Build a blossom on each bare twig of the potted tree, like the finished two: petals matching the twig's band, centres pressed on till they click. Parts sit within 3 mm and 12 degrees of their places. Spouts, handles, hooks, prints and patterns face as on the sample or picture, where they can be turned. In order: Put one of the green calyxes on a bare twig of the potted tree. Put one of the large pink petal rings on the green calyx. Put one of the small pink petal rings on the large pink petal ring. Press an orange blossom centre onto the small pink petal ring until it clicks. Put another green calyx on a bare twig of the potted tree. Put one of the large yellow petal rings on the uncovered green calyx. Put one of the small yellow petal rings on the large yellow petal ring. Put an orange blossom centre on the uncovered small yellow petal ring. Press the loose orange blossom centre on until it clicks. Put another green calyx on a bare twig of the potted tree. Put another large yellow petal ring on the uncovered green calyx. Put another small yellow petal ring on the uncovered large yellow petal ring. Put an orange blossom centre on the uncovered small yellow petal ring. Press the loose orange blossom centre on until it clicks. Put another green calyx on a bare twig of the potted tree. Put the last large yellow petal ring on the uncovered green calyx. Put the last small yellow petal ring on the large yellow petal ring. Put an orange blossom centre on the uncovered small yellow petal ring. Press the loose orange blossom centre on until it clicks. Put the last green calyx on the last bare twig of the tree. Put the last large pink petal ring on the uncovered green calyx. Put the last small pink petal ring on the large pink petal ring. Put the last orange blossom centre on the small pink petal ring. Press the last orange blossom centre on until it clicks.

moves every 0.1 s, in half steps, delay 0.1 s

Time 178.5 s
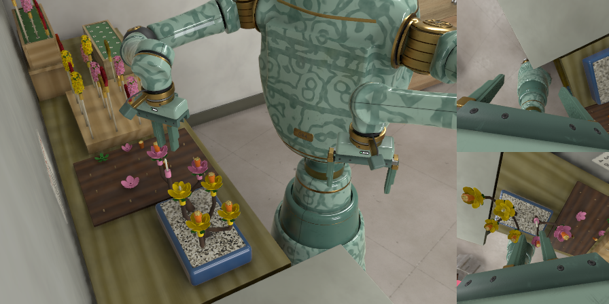C538 R448656459500600499412500548026e428623525 L555672432500600500403500523110e621605403

R470522606502502500500
R469530604
R471538602e501524609
R473546597502502498500e509524610
R474554591
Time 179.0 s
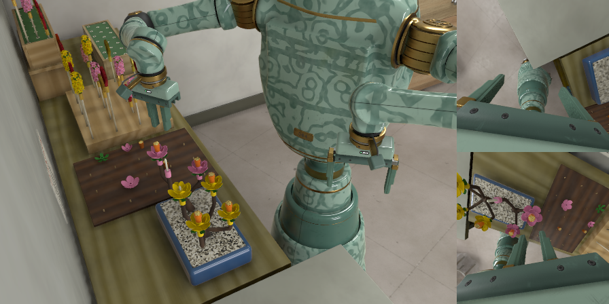C538 R441662485500600499413500548026e424625553 L555672432500600500403500523110e621605403

R475562587500502500500
R478568580
R479576576
R480582568500502500500
R483588561
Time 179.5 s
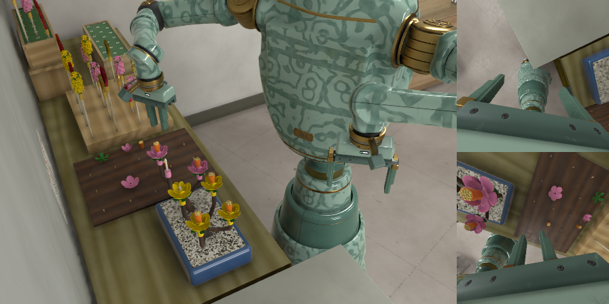C538 R434679507500600500413500550026e429626579 L555672432500600500403500523110e621605403

R484590555
R487596547500502500500
R490598540
R491594532
R494588525
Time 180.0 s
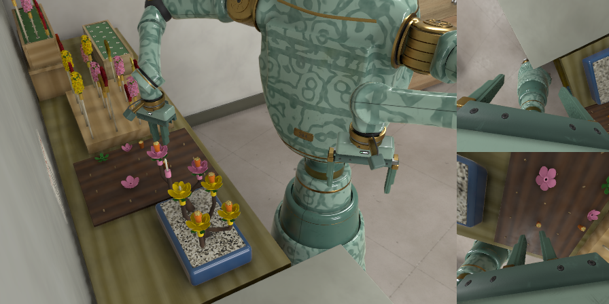C538 R430704521500600500414500551026e433625589 L555672432500600499403500523110e621605403

R497572517500502502500
R500552510
R501526506
R500510502
hold
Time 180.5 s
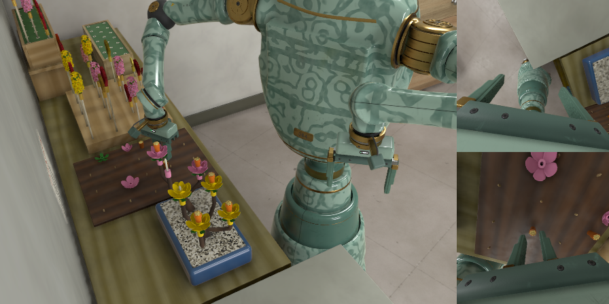C538 R429720525500600500414500551026e434631588 L555672432500600499403500523110e621605403

hold
R500516500
R500532500
R502536500
R502528500
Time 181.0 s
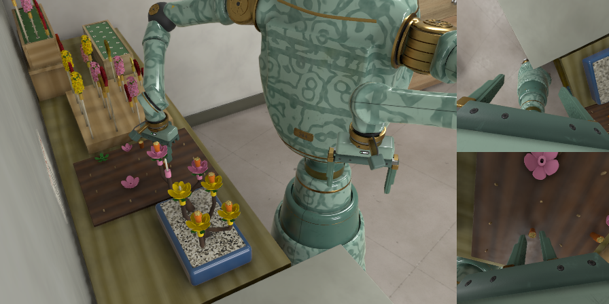C538 R429724525500600500414499551026e435633587 L555672432500600499403500523110e621605403

R502516500
R500506500
hold
R500500502500500500474
hold
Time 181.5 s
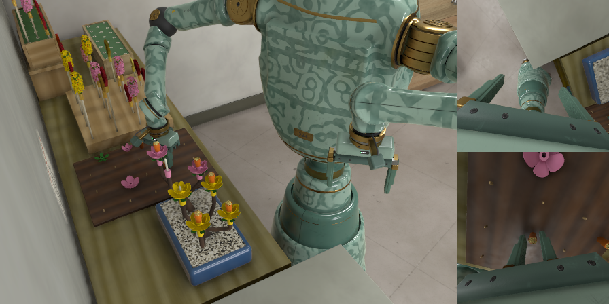C538 R429728525500600500414499551026e435636586 L555672432500600499403500523110e621605403

hold
hold
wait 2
R500470500
R502438498
R505410491
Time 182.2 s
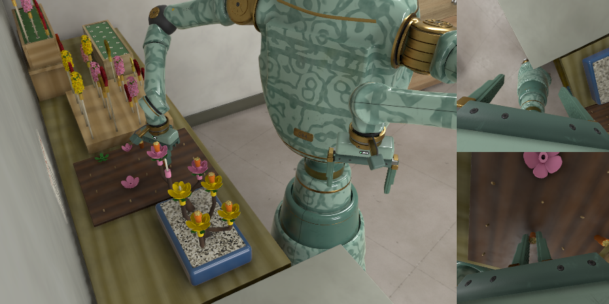C538 R429724525499600500414499551014e435634587 L555672432500600499403500523110e621605403

R509394482
R518390471500500498500
R524394458
R530400445
R535408436
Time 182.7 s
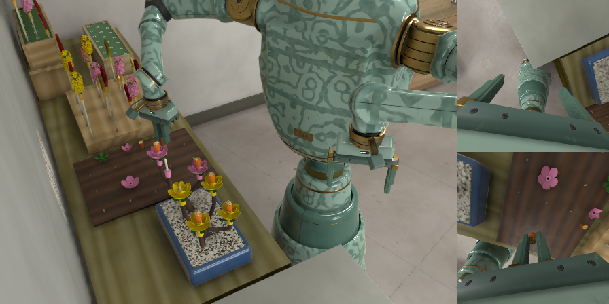C538 R433698518500600500414500552014e433624588 L555672432500600499403500523110e621605403

R539416427
R542420421
R542426417
R543432410
R544440406
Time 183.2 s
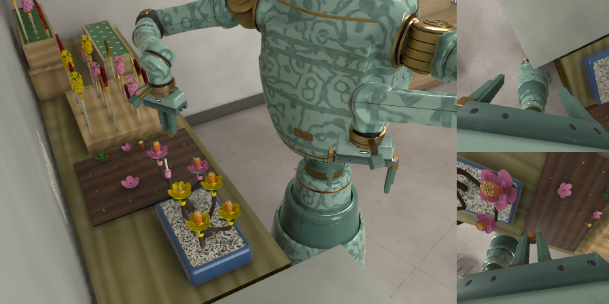C538 R443677498500600500414500552014e428631571 L555672432500600499403500523110e620605403

R544444404500498500500
R542448403
R541454401e506480380
R539460397e516482380
R534466394e525482385
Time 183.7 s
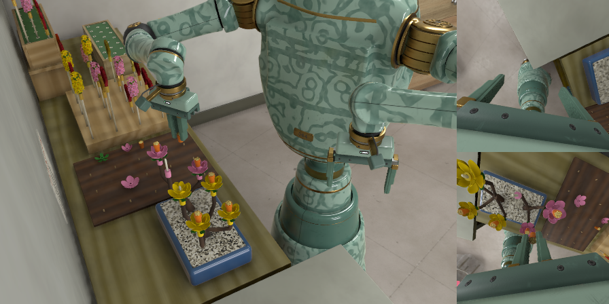C538 R454664473500600500414500551014e425628539 L555672432500600499403501523110e620605403

R525474389e534484392
R519482388e543490396
R506496392e547502410
R491506402e547512424
R480514424
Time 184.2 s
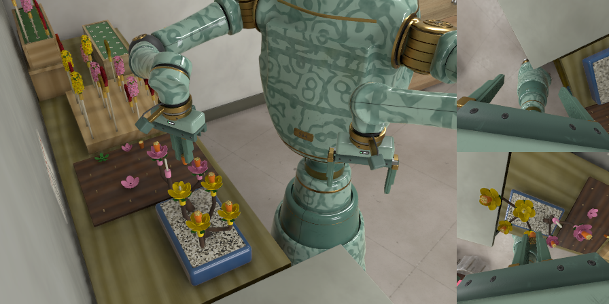C538 R459659445501600501414500551014e435624512 L555672432500600499403500523110e620605403

R476518451
R482514476
hold
hold
R498500502
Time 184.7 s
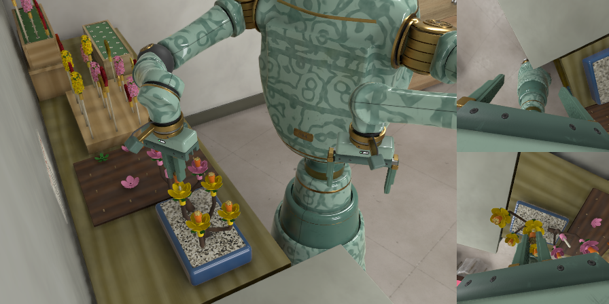C538 R455662435500600500414500551014e441627503 L555672432500600499403500523110e621605403

hold
hold
hold
R498500502
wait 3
R505508503
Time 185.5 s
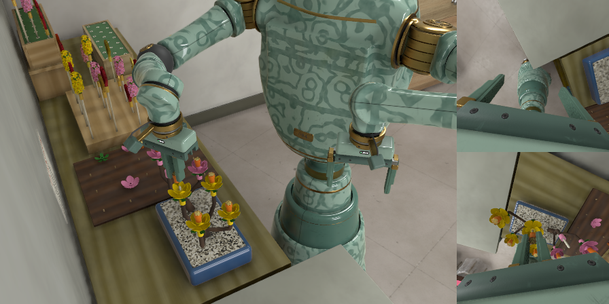C538 R455662436500600500414501551014e441627504 L555672432500600499403500523110e621605403

R505516505
R505518503
R502514502
R500512502
R500512502
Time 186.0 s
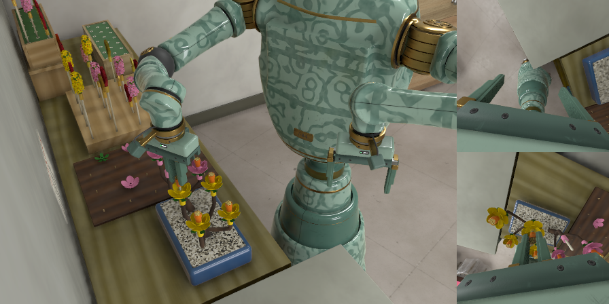C538 R456666436500600500414501551014e441630504 L555672432500600499403500523110e621605403

R500512500
R502512500500500500512
R500508502
hold
hold
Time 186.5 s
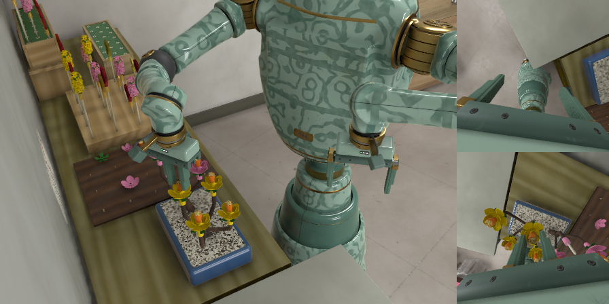C538 R456668436500600500414500551026e441632505 L555672432500600499403500523110e621605403

R502496500
R500484500
R500470500
R500476502e499488496
hold
hold
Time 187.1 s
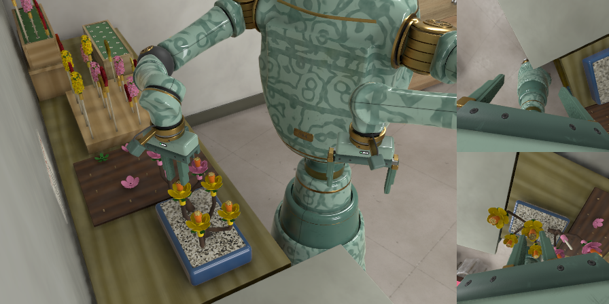C538 R456664436500600500414500551026e441629504 L555672432500600499403500523110e621605403

R500498500500500500473
hold
hold
hold
R500500500
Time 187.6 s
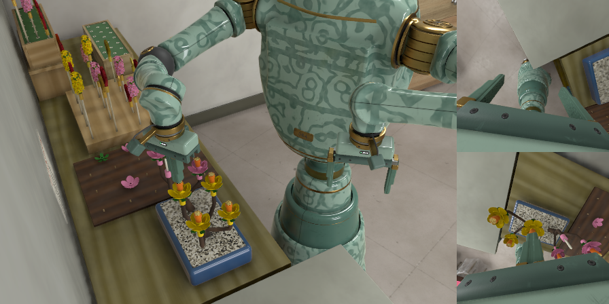C538 R456664436500600500414500551000e441629504 L555672432500600499403500523110e621605403

R500506500
R500512502
R500518502
R500520502
R500522502
hold
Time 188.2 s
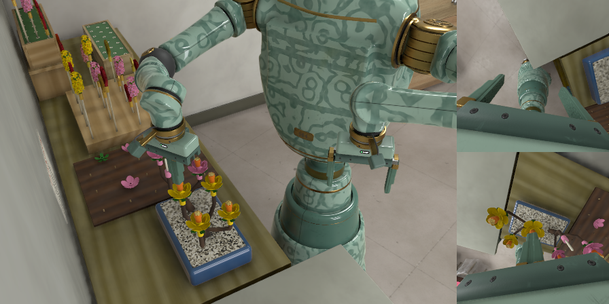C538 R456666436500600499414501551000e441631504 L556671432500600499403500523110e621605403

R500522500
hold
R500524502
R500530502
R500536502
R500536500
hold
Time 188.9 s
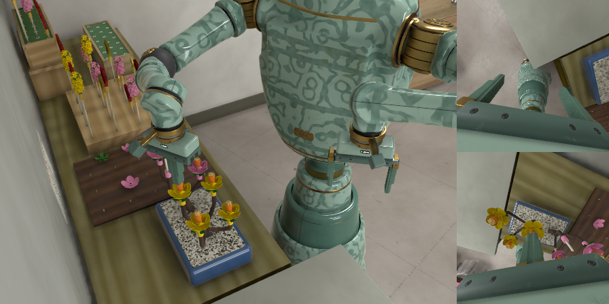C538 R456666436500600499414501551000e441631505 L556671432500600499403500523110e620605403

R500524500
R500514502
R500500502502500500500
R500490500500500500527
R500488500
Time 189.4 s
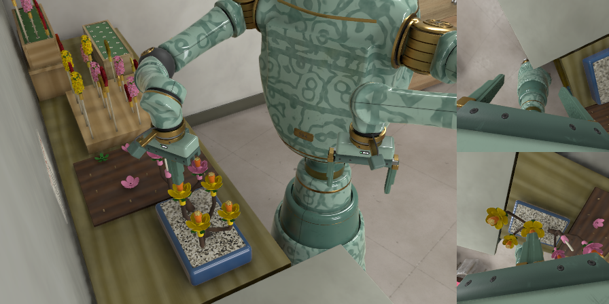C538 R456666436500600500414500551000e441630504 L555672432500600500403500523110e621605403

R502490502
hold
R500502500
R500518500
R500530502e508528501
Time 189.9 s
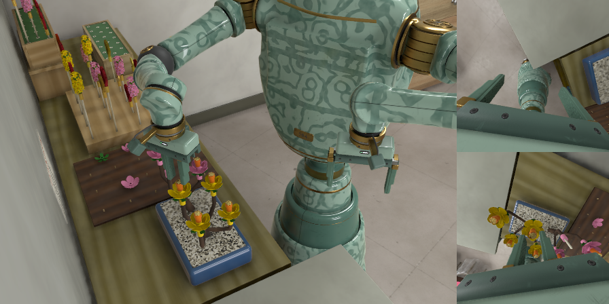C538 R456664436500600499414500551027e441629504 L555672432500600499403500523110e621605403

R500524502
hold
hold
R502500500500500500473
hold
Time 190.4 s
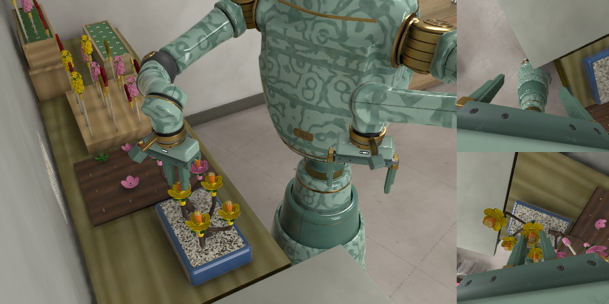C538 R456669436500600500414500551027e442633505 L555672432500600499403500523110e621605403

R500500502
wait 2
R500496502
R500494502
R500492502
hold
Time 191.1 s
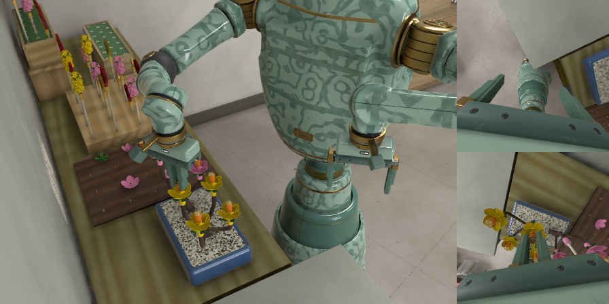C538 R456669436500600500414500551014e442633505 L555672432500600500403500523110e621605403

hold
R500492502500500500512
hold
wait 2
R500502500
hold
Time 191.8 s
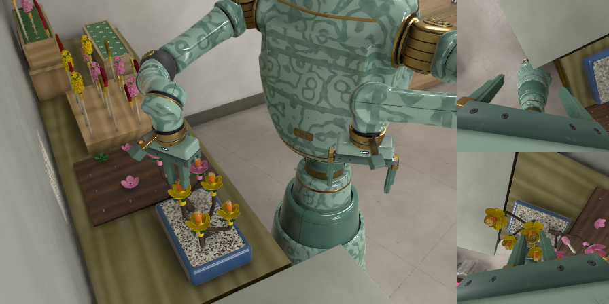C538 R456668436500600500414500551026e442632505 L555672432500600499403500523110e621605403

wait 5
R502498500
hold
hold
hold
R497474505500504500526
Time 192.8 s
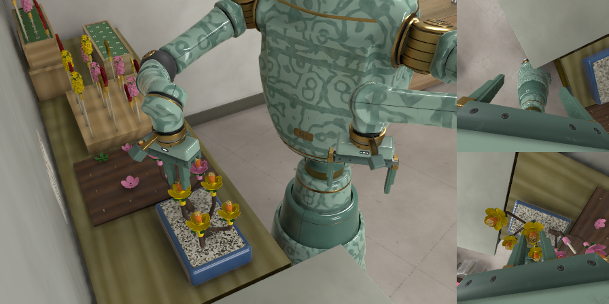C538 R456668436500600500414500551026e442632504 L555672432500600499403500523110e621605403

R488452512498510502500
R459458535498518502500
R432486559498524500500e455494566
R418512573498528500500e456514580
R419526575498528502500e462524585
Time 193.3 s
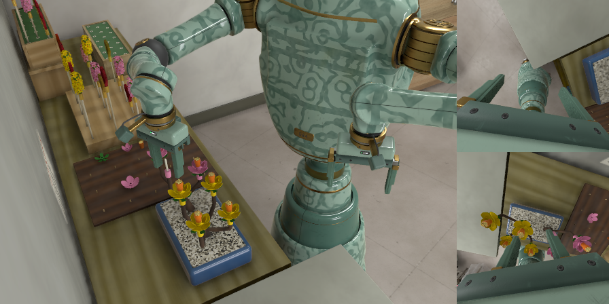C538 R448661442499600498421500561052e435627511 L556672432500600500403500523110e621605403

R422534573498528502500
R422538573499530504500
R422542575499530504500
R424544574498528502500e490526580
R426546572498528502500e496528578
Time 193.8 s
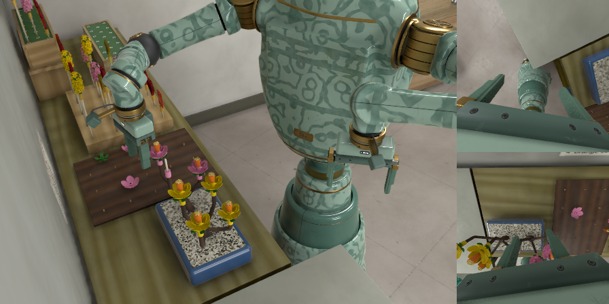C538 R428670462496600497439500579052e428633533 L555672432500600500403500523110e621605403

R426548574499528504500
R428550574499528504500
R430548573499528504500
R431550575499528504500
R433550575499528504500
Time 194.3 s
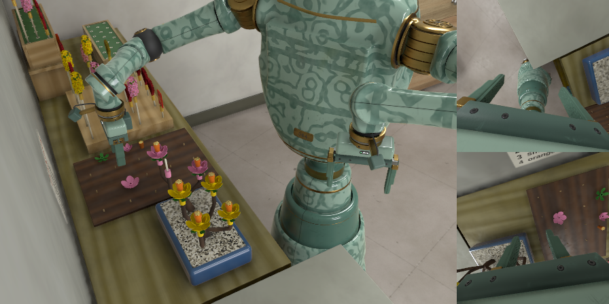C538 R408683481492600497461500592052e427638553 L555672432500600500403500523110e621605403

R433552577499530504500
R435552577499530504500
R438554580501528504500
R440554580501528504500
R442554582501528506500
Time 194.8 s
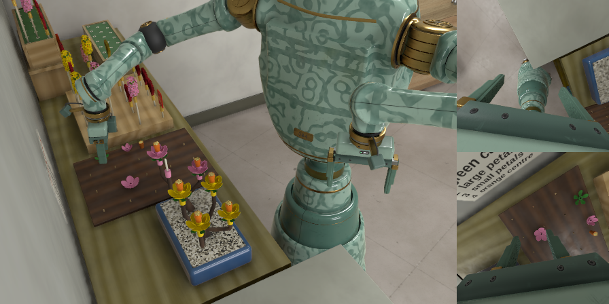C538 R391696501489599498486500599052e429638566 L555672432500600499403500523110e621605403

R446556583499528506500
R449556587499528506500
R455554586501528504500
R466552584501526504500
R478548580501524504500
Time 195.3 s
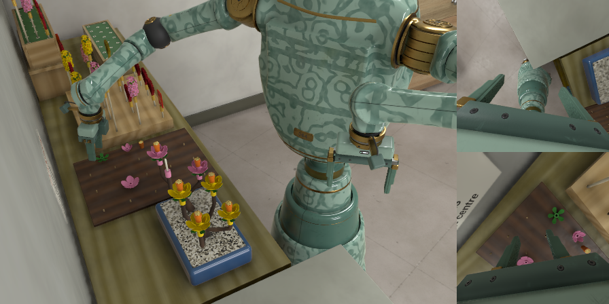C538 R377711522485599502511500599052e431639574 L555672432500600499403500523110e621605403

R490538568501520504500
R500526551500516502500
R504514528
hold
hold
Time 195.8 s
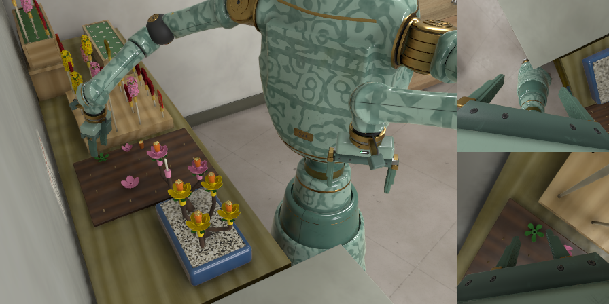C538 R374720538483599504527500596052e433638580 L555672432500600499403500523110e621605403

R500498500
R500502500
R500520500
R500540498
R500544500
R500536500
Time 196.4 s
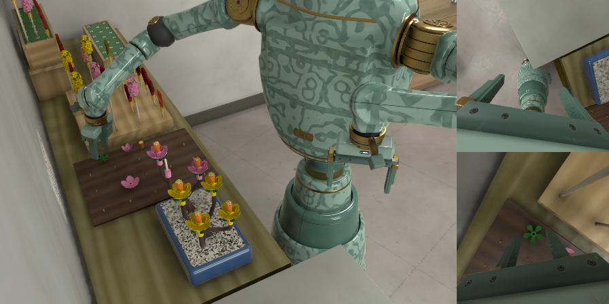C538 R374724538483599504527500596052e434641578 L555672432500600499403500523110e621605403

R502520500
hold
R500500500
R500500502500500502497
hold
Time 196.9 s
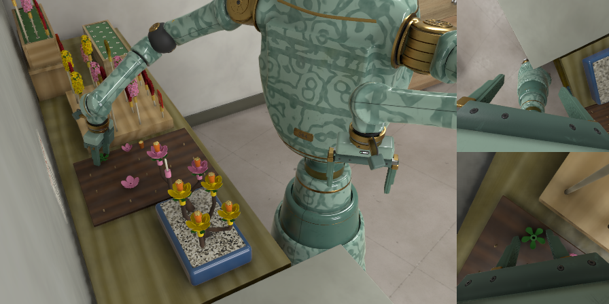C538 R374729538483599504527500596052e434644576 L555672432500600499403500523110e621605403

R500498500502500500497
R500498500
R500500500500500500497
hold
R500500500500500500497
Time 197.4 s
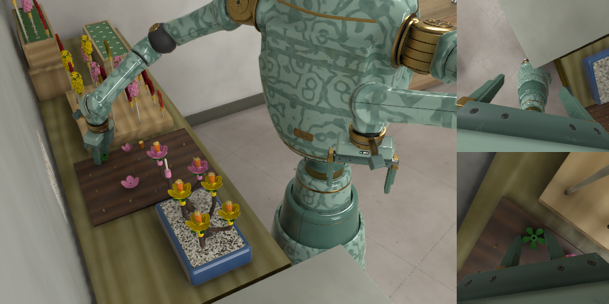C538 R374729538483598505527500596044e434644576 L555672432500600499403500523110e621605403

hold
hold
hold
R502472500500498500500
R504442497500496500500
R510416488500490500500
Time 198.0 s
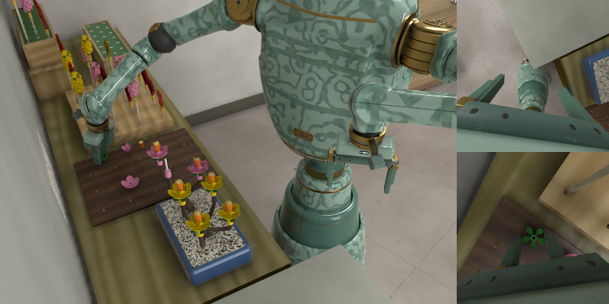C538 R374727537483598505526500596043e434643577 L555672432500600499403500523110e621605403

R520406475498486500500
R532404461500484500500
R543408449500482498500
R549416440500482498500
R553422437500482498500
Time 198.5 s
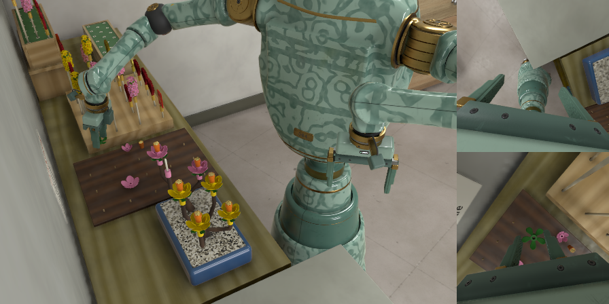C538 R381705530482598503515500599043e432631584 L555672432500600499403500523110e621605403

R556426433500482500500
R556430431500482500500
R558434428500482498500
R561438426500482498500
R563440425500482500500
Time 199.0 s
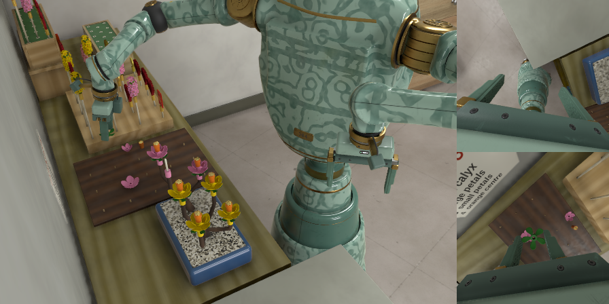C538 R395686513482598500499500600043e430629580 L555672432500600499403500523110e620605403

R563442423500482500500
R563446423500482498500
R563448423500482498500
R565450423500482500500
R567452423500482500500
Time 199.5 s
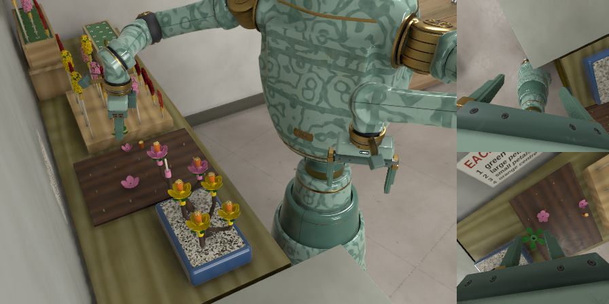C538 R411672493483598497483500598043e427632565 L555672432500600499403500523110e620605403

R567454421500482500500
R567456421500482500500e496488410
R568460419500482500500e502486407
R568464419500484498500e508482406
R565472423500484498500
